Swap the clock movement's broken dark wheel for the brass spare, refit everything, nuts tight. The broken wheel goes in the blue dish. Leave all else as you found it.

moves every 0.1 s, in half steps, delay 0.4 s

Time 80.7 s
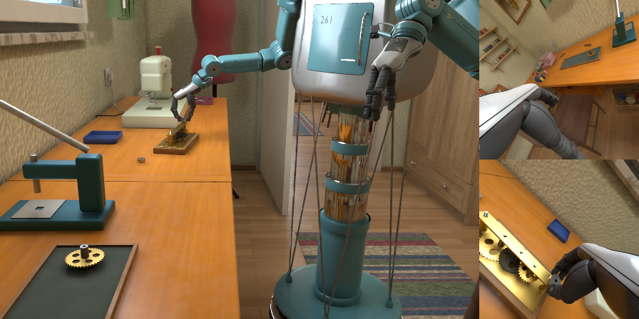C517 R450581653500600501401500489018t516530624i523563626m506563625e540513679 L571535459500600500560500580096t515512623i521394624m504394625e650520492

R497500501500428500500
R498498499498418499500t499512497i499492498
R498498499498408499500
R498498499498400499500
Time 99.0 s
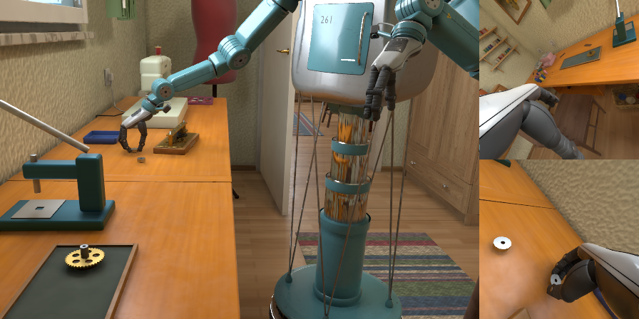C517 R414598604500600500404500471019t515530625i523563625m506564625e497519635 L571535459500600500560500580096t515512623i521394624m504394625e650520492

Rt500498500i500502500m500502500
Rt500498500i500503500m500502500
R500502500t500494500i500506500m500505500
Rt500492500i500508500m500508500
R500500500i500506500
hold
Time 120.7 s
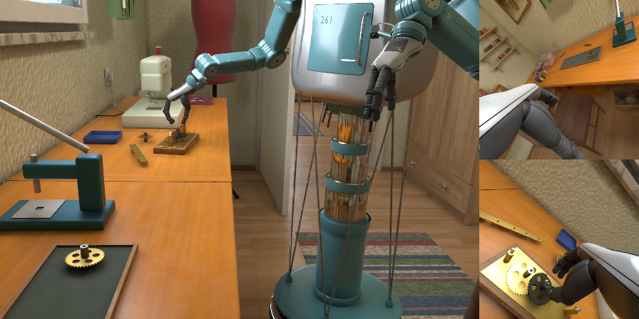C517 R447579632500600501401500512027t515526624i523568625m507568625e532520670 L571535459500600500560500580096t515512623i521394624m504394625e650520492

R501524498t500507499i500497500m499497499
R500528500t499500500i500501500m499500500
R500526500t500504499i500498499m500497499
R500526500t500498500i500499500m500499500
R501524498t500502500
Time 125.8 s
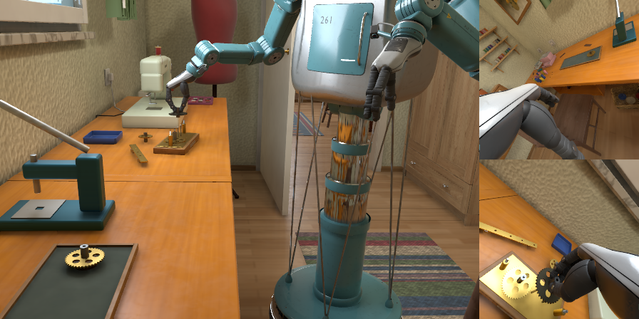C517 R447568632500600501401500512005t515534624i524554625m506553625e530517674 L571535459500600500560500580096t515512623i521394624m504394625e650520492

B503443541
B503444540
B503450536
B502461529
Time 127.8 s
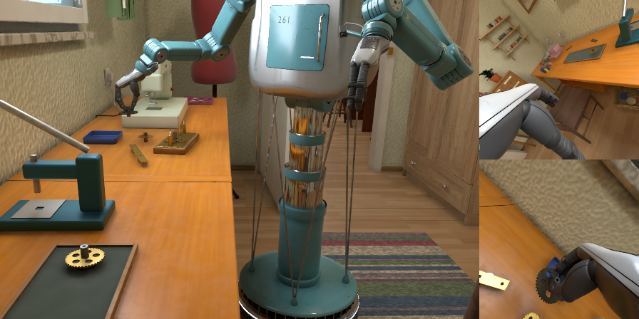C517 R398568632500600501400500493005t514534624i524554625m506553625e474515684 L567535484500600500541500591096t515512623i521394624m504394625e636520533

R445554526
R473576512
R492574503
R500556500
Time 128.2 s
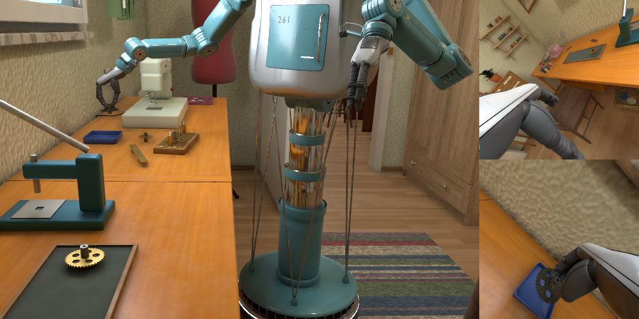C517 R380569640500600500400500495005t514534624i524554625m506553625e464511679 L567535484500600500541500591096t515512623i521394624m504394625e636520533

R501532498
Rt502510497i498492497
R501502498
hold
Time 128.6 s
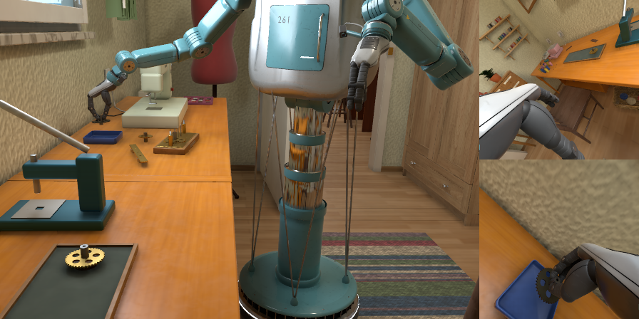C517 R374582642501600500400501496005t514534624i524554625m506553625e462514672 L567535484500600500541500591096t515512623i521394624m504394625e636520533

hold
hold
R502516501
R502530501
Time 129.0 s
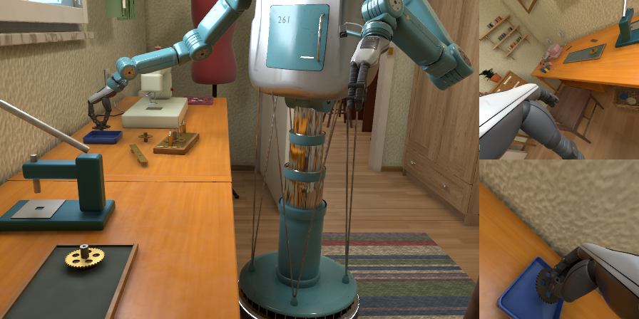C517 R374585642500600500400500496005t514534624i523554625m506553625e462515671 L567535484500600500541500591096t515512623i521394624m504394625e636520533

R500534500
R498526499
R500520500
R502516501
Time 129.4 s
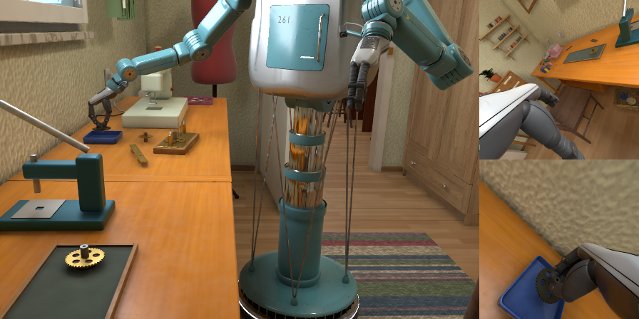C517 R374588642500600500400500496005t514534624i523554625m506553625e462516669 L567535484500600500541500591096t515512623i521394624m504394625e636520533

hold
hold
hold
Rt501505498i499496498m500498499
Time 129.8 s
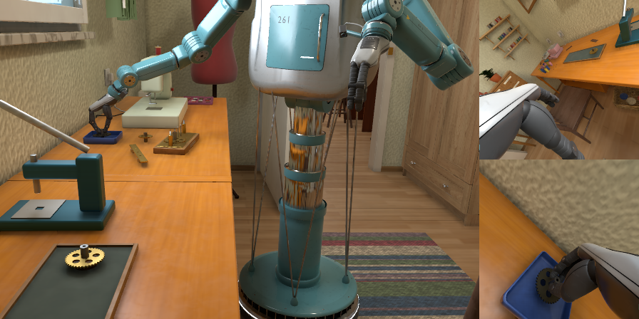C517 R374593642500600500400500496005t514534624i523554625m506553625e462517666 L567535484500600500541500591096t515512623i521394624m504394625e636520533

Rt501500500i500499500m500499500
R498500499t500499500i500501500m500501500
Rt500499500i500502500m500502500
Rt500498500i500502500m500503500
Rt500498500i500503500m500503500
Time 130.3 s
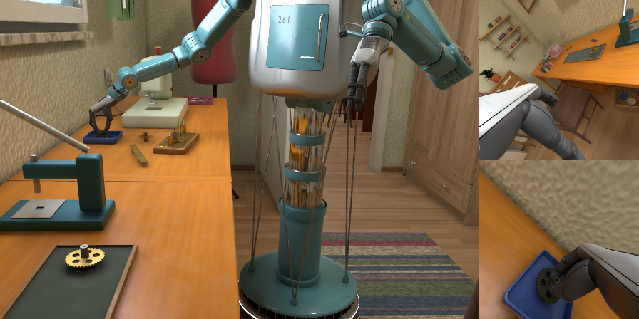C517 R374593642500600500400500496006t514533624i523554625m506553625e462517666 L567535484500600500541500591096t515512623i521394624m504394625e636520533

Rt500492500i500511500m500512500
Rt500493500
Rt501496500
Rt501500500
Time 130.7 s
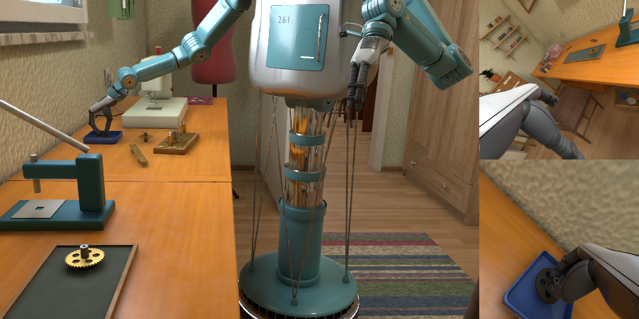C517 R374593642500600500400500496010t514531624i524557625m506556625e461517666 L567535484500600500541500591096t515512623i521394624m504394625e636520533

hold
Rm501501500
hold
hold
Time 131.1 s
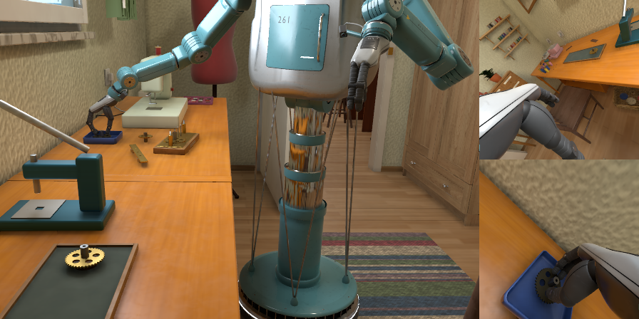C517 R374593642500600500400500496027t515525624i524567625m506567625e461517666 L567535484500600500541500591096t515512623i521394624m504394625e636520533

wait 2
R500484500
R500458500
R500428500
R502408501e501468553
R512402492
R533410475500496500500
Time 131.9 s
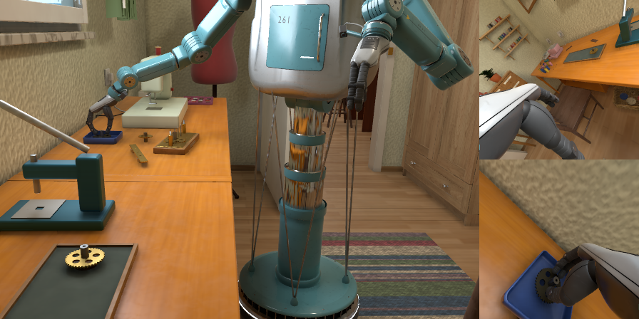C517 R374591642500600500400500496027t515526624i524567625m507568625e462516668 L567535484500600500541500591096t515512623i521394624m504394625e636520533

R556436457498494499500
R577470445498490499500
R587494438501490498500
R590502435501490498500
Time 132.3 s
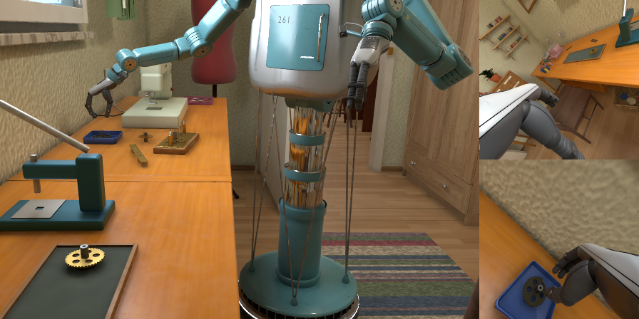C517 R376573641500600500400500496027t515526624i524567625m507568625e464511679 L567535484500600500541500591096t515512623i521394624m504394625e636520533

R590502435499490497500
R592504436498488499500e530520500
R590502435500488500500e528520497
R590504435501488498500e526522490
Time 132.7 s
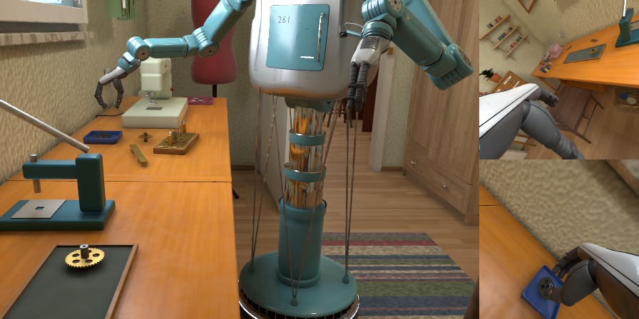C517 R392566630499600500401499489027t515526624i524567625m507568625e471514682 L567535484500600500541500591096t515512623i521394624m504394625e636520533

R590502435501490498500e527524484
R590502435500490500500
R590504435498490499500
R588504434498488499500
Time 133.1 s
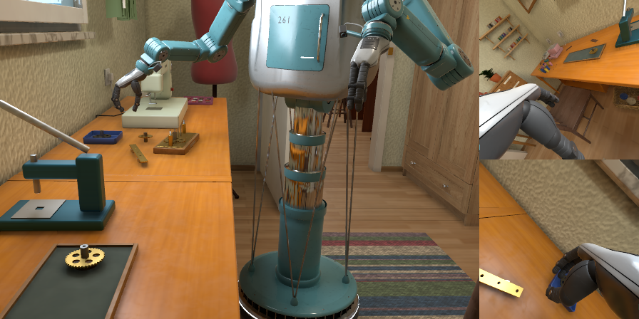C517 R411567617499600500402500481027t515526624i524567625m507568625e478519681 L567535484500600500541500591096t515512623i521394624m504394625e636520533

R588502434501488498500
R590502435501488498500e524528465
R589502437500490500500e526528461
R589502439500490500500e530528458
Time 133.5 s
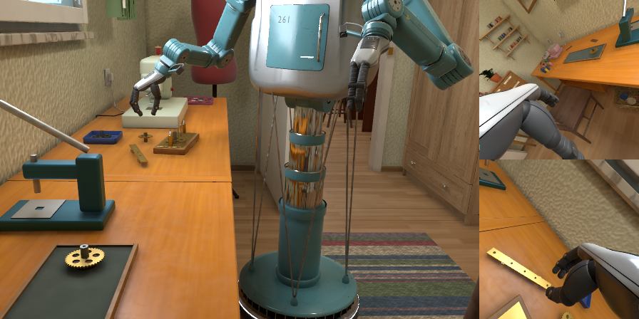C517 R430567603500600500403500474027t515526624i524567625m507568625e484525676 L567535484500600500541500591096t515512623i521394624m504394625e636520533

R580502444498490499500e530524458
R562502453499492497500e524518467
R539502471
R519500487500498500500
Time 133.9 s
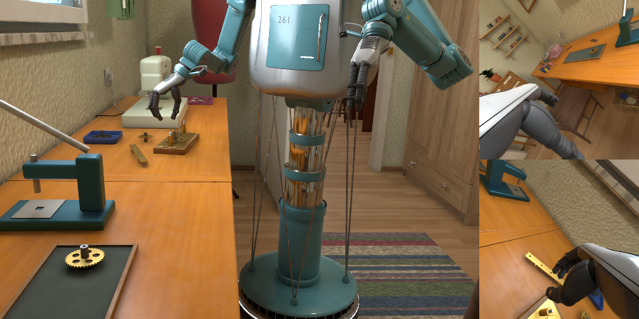C517 R448568590499600500406499467027t515526624i524567625m507568625e490531668 L567535484500600500541500591096t515512623i521394624m504394625e636520533

hold
hold
hold
B501502500
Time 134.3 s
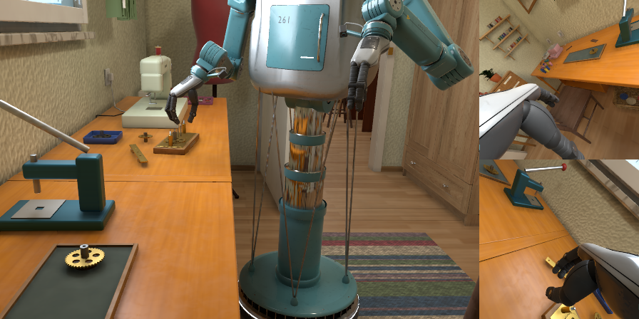C517 R459568582500600500407500463027t515526624i524567625m507568625e493533663 L567535484500600500541500591096t515512623i521394624m504394625e636520533

B505506500
B511511500
B518517500
B523523500
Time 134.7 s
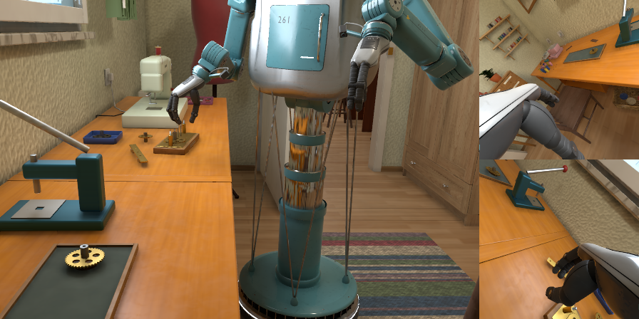C517 R460568581500600500407500462027t515526624i524567625m507568625e494533662 L567535484500600500541500591096t515512623i521394624m504394625e636520533

B528528500
B533533500
B537537500
B541541501
